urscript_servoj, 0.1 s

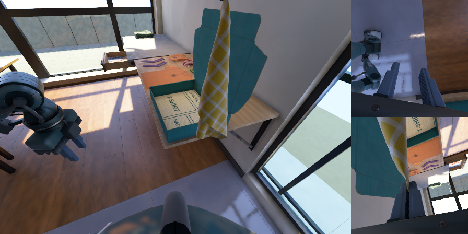R joints 125 31 -76 93 -98 94 -123, 509 -109 1351, 74 7 -67, -10 100 0, 2. L joints 66 73 -58 130 -91 100 144, 347 292 998, 5 0 -100, 100 0 5, 34. Torso joints 403. Base. Head 0 41. Camera 114 0 1339, 75 0 -66, 0 -100 0
servoj([2.1880, 0.5432, -1.3250, 1.6292, -1.7180, 1.6449, -2.1554]) # right
rq_move(249) # right
servoj([1.1565, 1.2784, -1.0061, 2.2666, -1.5938, 1.7450, 2.5218]) # left
rq_move(176) # left
set_torso([0.403])
set_base([0.000, 0.000, 0.0000])
set_head([-0.0009, 0.7218])

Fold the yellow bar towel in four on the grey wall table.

servoj([2.1874, 0.5381, -1.3270, 1.6240, -1.7197, 1.6447, -2.1562]) # right
rq_move(248) # right
servoj([1.1548, 1.2796, -1.0069, 2.2623, -1.5943, 1.7424, 2.5165]) # left
set_base([0.007, 0.015, 0.0124])
set_head([-0.0008, 0.7229])
